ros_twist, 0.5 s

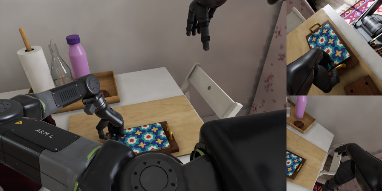R 437 22 409, 0 0 -100, 100 0 0, 96, tips 15 -12 123, 21 106 124, 4 106 125, -13 107 122, -28 104 102. L 448 317 57, -15 29 -95, 0 96 29, 0, tips 19 -37 106, 19 -54 108, 7 -45 63, -10 -43 56, -22 -42 51. Base. Camera -105 247 621, 82 -9 -57, -15 -99 -6

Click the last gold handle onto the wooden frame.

right_twist: {linear: {x: 0.000, y: 0.000, z: 0.000}, angular: {x: 0.00, y: 0.00, z: 0.00}}
right_gripper: {position: 0.096}
right_thumb: {thumb_x: 0.000, thumb_y: 0.000, thumb_z: 0.000}
right_index: {index_x: 0.000, index_y: 0.000, index_z: 0.000}
right_middle: {middle_x: 0.000, middle_y: 0.000, middle_z: 0.000}
right_ring: {ring_x: 0.000, ring_y: 0.000, ring_z: 0.000}
right_little: {little_x: 0.000, little_y: 0.000, little_z: 0.000}
left_twist: {linear: {x: 0.001, y: 0.002, z: -0.019}, angular: {x: 0.00, y: 0.00, z: 0.00}}
left_gripper: {position: 0.000}
left_thumb: {thumb_x: 0.000, thumb_y: 0.000, thumb_z: 0.000}
left_index: {index_x: 0.000, index_y: 0.000, index_z: 0.000}
left_middle: {middle_x: 0.000, middle_y: 0.000, middle_z: 0.000}
left_ring: {ring_x: 0.000, ring_y: 0.000, ring_z: 0.000}
left_little: {little_x: 0.000, little_y: 0.000, little_z: 0.000}
cmd_vel: {linear: {x: 0.000, y: 0.000}, angular: {z: 0.000}}
